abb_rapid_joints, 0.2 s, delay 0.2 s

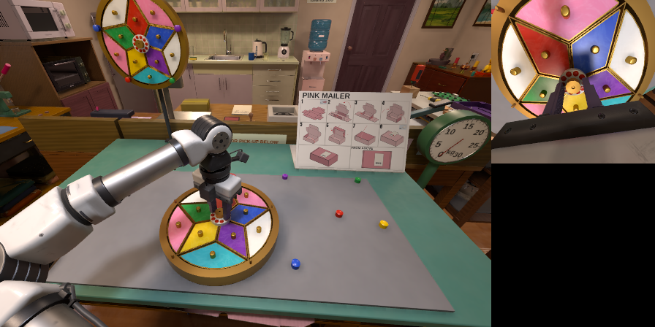R joints -76 98 71 121 73 101 160, 616 99 935, 0 0 -100, -47 -88 0, 35. Torso joints 532. Base. Head 4 35. Camera 258 6 1341, 82 6 -57, 7 -100 0
MoveAbsJ [-76.4,98.4,71.2,121.2,72.6,101.3,160.3], vmax, fine, tool0;
g_MoveTo 35.2;
Set_torso [532.4];
Set_base [0.0,0.0,0.0];
Set_head [4.0,34.9];

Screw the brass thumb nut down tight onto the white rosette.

MoveAbsJ [-78.3,104.4,74.3,121.3,69.5,95.5,115.1], vmax, fine, tool0;
